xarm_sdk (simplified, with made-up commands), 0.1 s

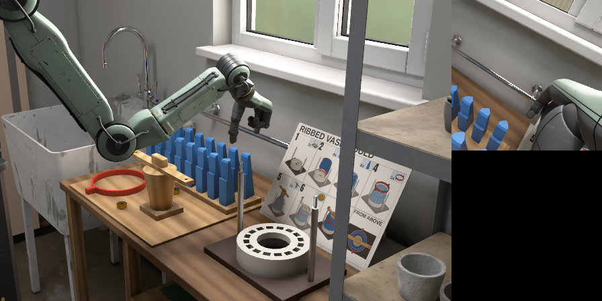R 632 -247 262, 6 21 -98, 99 -14 3, 55, tips 20 4 149, 20 104 150, 8 53 90, -13 48 80. Camera -701 -1155 814, 75 56 -35, 59 -80 0
arm.set_servo_cartesian([631.7, -246.6, 262.1, 178.1, -12.3, 82.5])
arm.set_gripper_position(408)
arm.move_thumb(19.8, 3.8, 148.8)
arm.move_index(19.9, 103.8, 150.0)
arm.move_middle(7.7, 52.7, 89.9)
arm.move_ring(-13.5, 48.1, 79.7)

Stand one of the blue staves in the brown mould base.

arm.set_servo_cartesian([621.1, -217.5, 235.7, 177.5, -19.7, 78.7])
arm.set_gripper_position(302)
arm.move_thumb(19.8, 14.8, 148.8)
arm.move_index(19.9, 92.8, 150.0)
arm.move_middle(7.8, 52.9, 89.4)
arm.move_ring(-13.5, 48.1, 79.6)
